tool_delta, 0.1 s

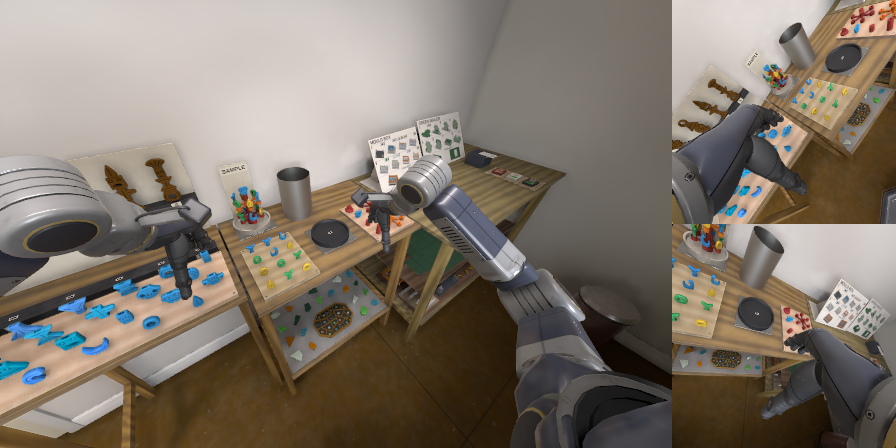R 113 386 447, 0 100 0, -17 0 99, 96, tips 15 -12 123, 21 106 124, 4 106 125, -13 107 122, -28 104 102. L -257 318 276, 0 100 0, 17 0 -99, 96, tips 15 12 123, 21 -106 124, 4 -106 125, -13 -107 122, -28 -104 102. Base. Head -10 39. Camera 613, 0 62 78, 100 0 0

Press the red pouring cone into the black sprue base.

R500501501 L500499500 B547459526
